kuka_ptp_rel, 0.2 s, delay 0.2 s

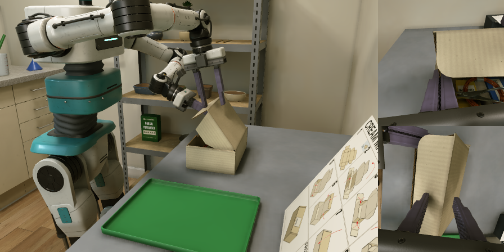R joints 100 16 -95 92 87 -85 -7, 502 -28 197, 22 -2 -97, 97 -12 22, 50. L joints 62 35 -102 124 -10 -87 103, 506 89 112, 90 -6 -43, -4 -100 7, 2. Torso joints 405. Base. Camera 626 -1027 454, -19 93 -32, 98 20 -1

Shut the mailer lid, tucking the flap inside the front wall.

R: PTP_REL {A1 -0.03, A2 0.08, A3 -0.22, A4 -0.17, A5 0.01, A6 0.26, A7 -0.23}
R: GRIP(28.3)
L: PTP_REL {A1 0.00, A2 -0.05, A3 0.00, A4 -0.06, A5 0.02, A6 0.00, A7 -0.01}
L: GRIP(0.0)
